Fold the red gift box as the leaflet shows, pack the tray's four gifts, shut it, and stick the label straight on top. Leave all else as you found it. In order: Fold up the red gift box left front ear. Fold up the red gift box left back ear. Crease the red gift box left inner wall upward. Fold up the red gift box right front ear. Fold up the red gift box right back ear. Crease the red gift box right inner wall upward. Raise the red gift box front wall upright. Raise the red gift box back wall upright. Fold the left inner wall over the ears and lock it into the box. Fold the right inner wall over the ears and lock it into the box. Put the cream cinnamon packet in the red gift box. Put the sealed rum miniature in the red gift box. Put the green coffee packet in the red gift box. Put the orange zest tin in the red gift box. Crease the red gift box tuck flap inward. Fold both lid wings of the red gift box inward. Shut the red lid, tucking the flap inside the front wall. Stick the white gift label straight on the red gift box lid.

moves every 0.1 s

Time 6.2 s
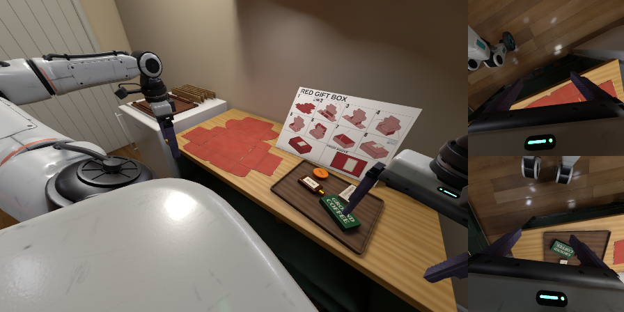C539 R575581284500600500448500585128e595529213 L444585370500600500448500585128e398519310 E558539

hold
E491501
E468503
E436505
E404508
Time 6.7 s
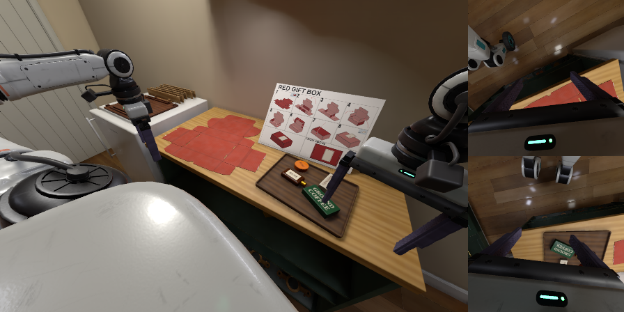C539 R565581296500600500434500575128e596528229 L421585359500600500434500575128e386519292 E549539

E378510
E365512
E365512
E378510
E404508
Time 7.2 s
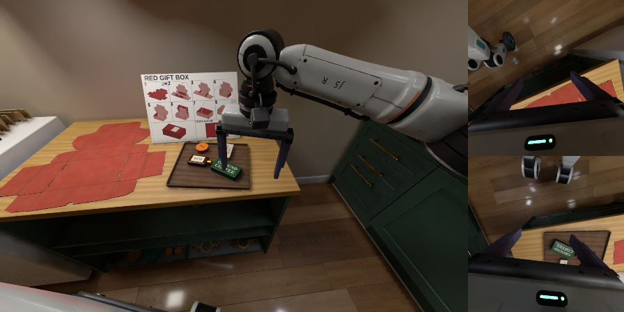C543 R507580321500600500401500516128e574527290 L356583278500600500401500516128e372518204 E509543

E439505
hold
hold
hold
hold
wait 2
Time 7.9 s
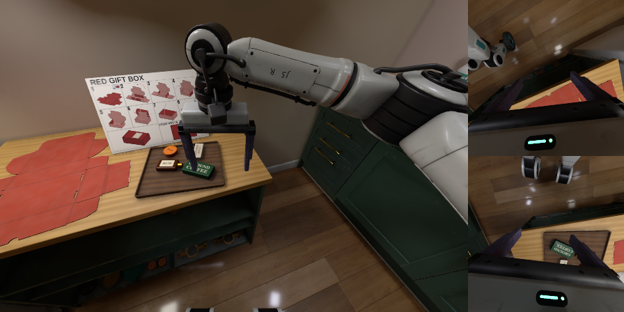C544 R493579321500600500400500501128e563527301 L351583255500600500400500501128e377517185 E500543

R501501502499505501472 L512501511500498500460
R502503504497511503500 L526503522500496500460
R502505506496515504500 L536504530500495501460
R502505507496516505500 L540504534500494501500
R502504508496517505500 L541504535500493500500
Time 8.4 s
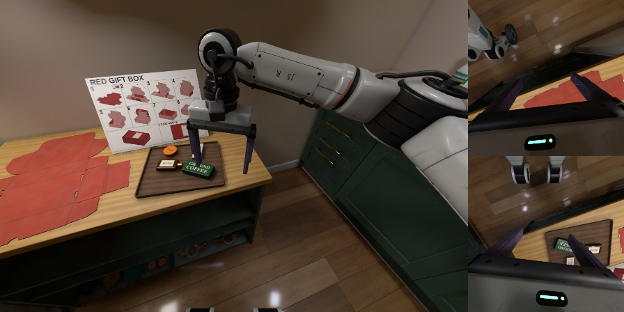C544 R493581324494600496402495521109e566529301 L365585267498600500400498493128e373518193 E500543

R503504508496518504500 L542504535501493499500
R503504507496517504500 L542504536501493500500
R502504507496517505500 L542505536501493500460
R502505508496517505500 L542505536501494500460
R502505508496518505500 L542504535501494500460
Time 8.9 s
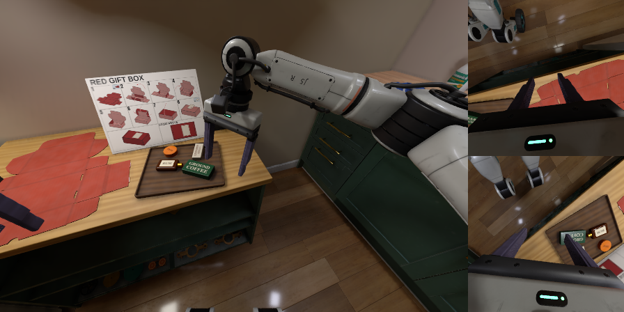C544 R495584328483598492415490552100e572533301 L388587287497600500402497480051e364527216 E500543

R502504508496518505500 L542504535500493500460
R503504508496517505500 L542504536500493500468
R503505508496517504500 L542505537501493500500e513536565
R503504508496517504500 L543505536501493500500e518521559
R502504508496517505500 L542504536501494500500e521508554
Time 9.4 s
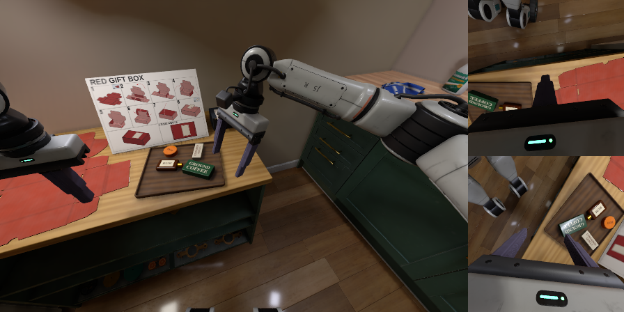C544 R496586332472596492439488578100e578537300 L411589306497600500406497467000e369547251 E500543

R502504509496517505500 L542504535500494500500e523498550
R502504509496517505500 L542504535501493500500e525491546
R503504508496517505500 L541504535501493500500e526488541
R503504508496517504500 L537504531501495500500e525486534
R503504509496518504500 L529503525501496500500e520488525
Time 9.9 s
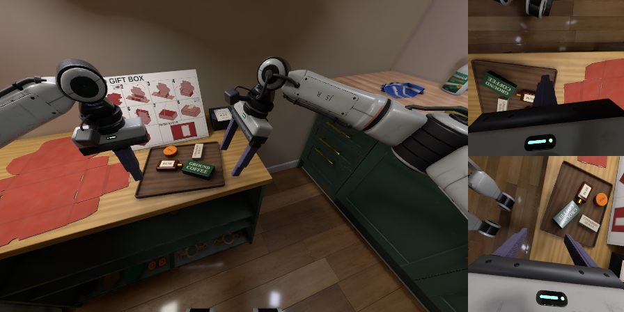C544 R498589337461592496469491595100e584541298 L433592325495600500410496457000e383544276 E500543

R502505509496518505500 L516502514
R502504510497517505500
R503502510497517504500 L501500500
R503504509496517504500
R503504508496514504500
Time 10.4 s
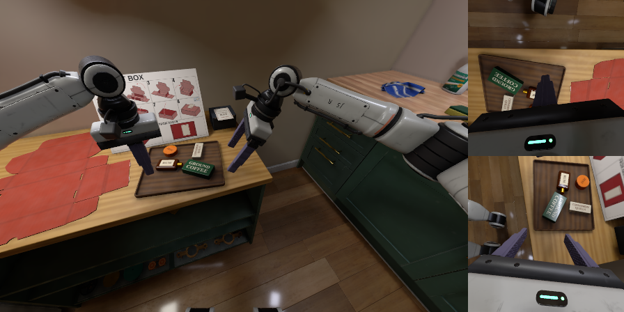C544 R499590342453588504502497600100e590544296 L438591328496600500411496455000e386541280 E500543

R502503506497511504500
R501501503499507502500
R501501502
hold
R500500500500500500500
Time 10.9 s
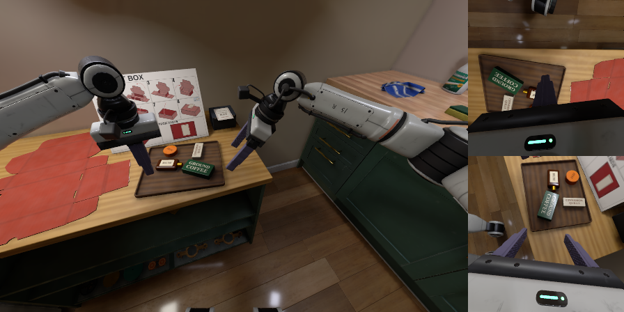C544 R500590344451587507514500599100e592545295 L438591328496600500411496455000e386541279 E500543

hold
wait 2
B499500504
B498500511
B498500519
B497500527
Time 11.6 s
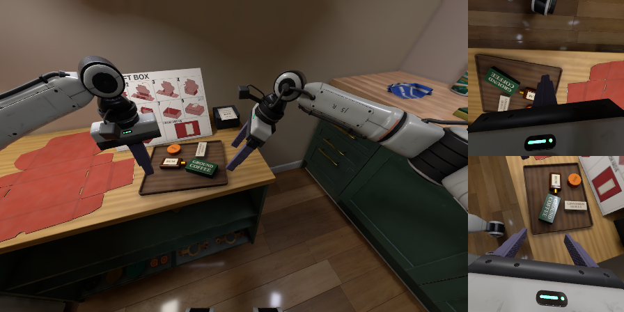C544 R500590344451587507514500599100e592545295 L438591328496600500411496455000e386541279 E500543

R499501500 L499500500500499500500 B495500534
B494500541
R499500499 B493500548
R499500500 L499500500 B493499554
B492499559
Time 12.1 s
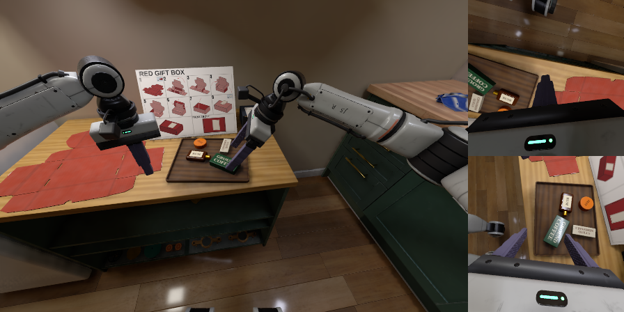C544 R500591344451587507514500599100e592545295 L437591328496600500411496454000e386541279 E500543

B491499564
B490500569
B490500574
B489499577
R499500500 B489499579
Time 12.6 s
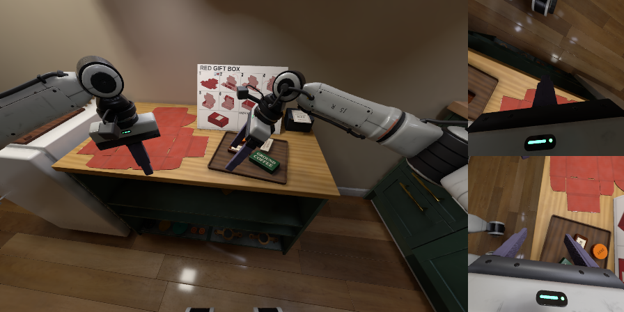C544 R499591344451587507513500599100e592545295 L437591328496600500411497454000e386541279 E500543

L500500499 B489499580
B489499581
B489499582
B489499582
B489499581
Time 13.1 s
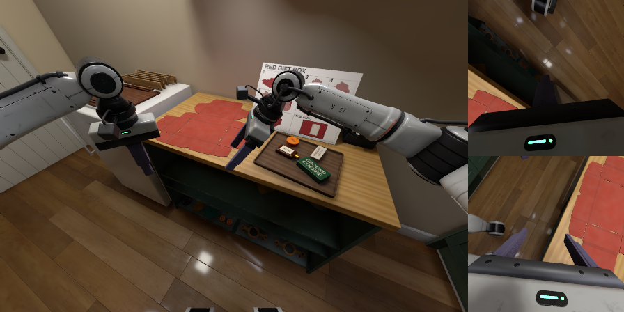C544 R499591344451587507513500599100e592545295 L437591328496600501411497454000e385541279 E500543

B489500578
B489500575
B490499572
B490499569
R501500500 B491499564
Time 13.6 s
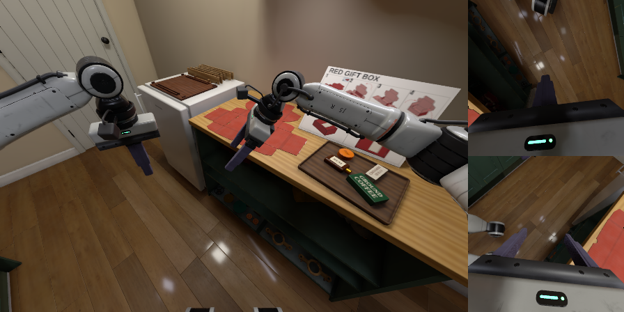C544 R499591344451587507514500599100e591545295 L437591328496600501411497454000e385541279 E500543

B492500558
R501500500 B493500552
L501500501 B494500546
B495500539
B495500532
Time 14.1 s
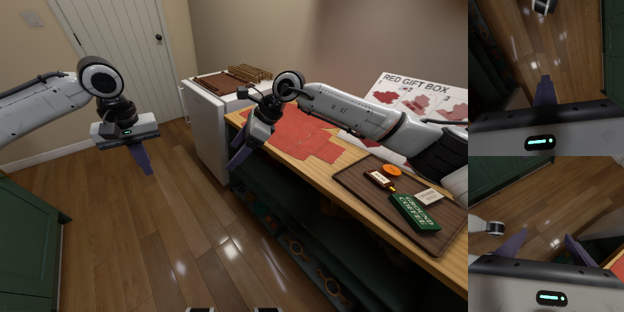C544 R499590344451587507514500599100e592545295 L437591328496600501411497454000e386541279 E500543

R501500500 B496500525
B498500517
L501500500 B499500509
R501500501 B501500503
L501500500 B508500503
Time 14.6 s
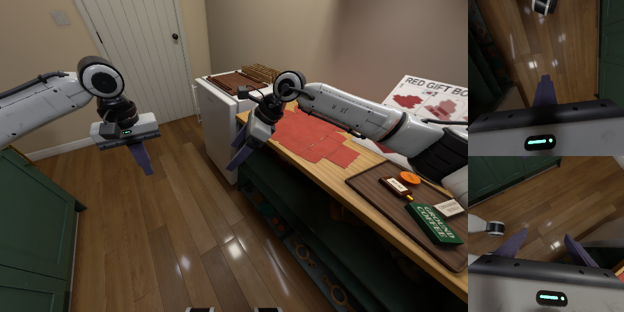C544 R500590344451587507514500599100e592545295 L438591328496600501411497454000e386541279 E500543

B518500505
B528500509
B537500512
B545500514
B552501516
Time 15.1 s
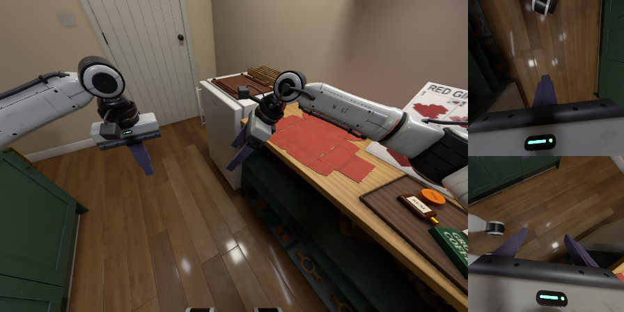C543 R500590344451587507514500599100e592545295 L438591328496600501411497454000e386541280 E500543

B557501518
B562501520
B565501521
B567501521
R499501500 L499500500 B567502521
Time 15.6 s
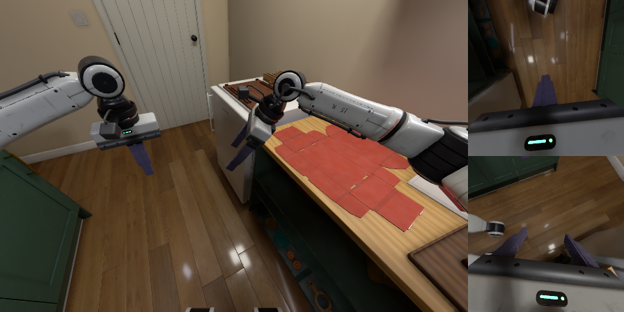C544 R500590344451587507514500599100e592545295 L438591328496600500411496454000e386541279 E500543

B566502521
B563501520
B559501519
R501499499 L501500500 B554501517
B548501515
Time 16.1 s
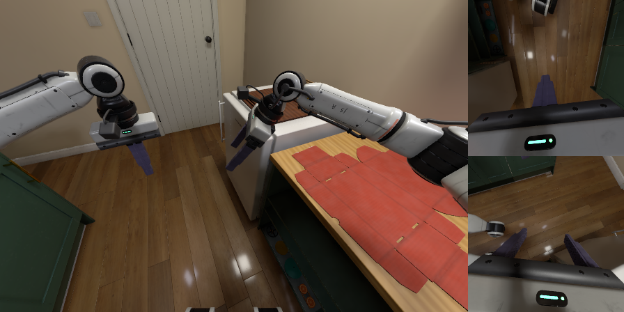C544 R500591344451587507514500599100e591545298 L437591328496600500411496454000e385541281 E500544

B540500512
B531500510
B522500507
L500499499 B513500504
B504500500
